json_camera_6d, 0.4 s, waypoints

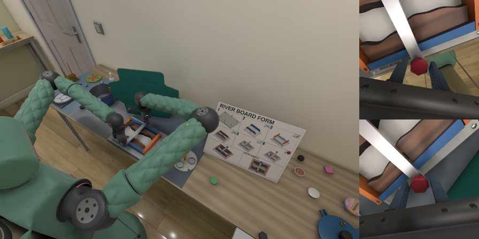R -235 8 1266, 1 66 75, -44 -67 60, 44. L -354 145 1148, 1 66 75, 37 70 -62, 45. Base. Camera 1039, -1 -66 -75
{"right": {"position": [-0.235, 0.008, 1.266], "rotation": [-0.896, 0.338, -0.288, -0.444, -0.668, 0.598], "gripper": 0.044}, "left": {"position": [-0.354, 0.145, 1.148], "rotation": [0.930, -0.280, 0.239, 0.368, 0.697, -0.616], "gripper": 0.045}, "base": [0.000, 0.000, 0.000]}

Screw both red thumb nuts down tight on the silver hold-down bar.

{"right": {"position": [-0.235, 0.008, 1.266], "rotation": [-0.225, 0.731, -0.644, -0.974, -0.163, 0.156], "gripper": 0.044}, "left": {"position": [-0.354, 0.146, 1.148], "rotation": [0.291, -0.721, 0.629, 0.957, 0.213, -0.198], "gripper": 0.045}, "base": [0.000, 0.000, 0.000]}
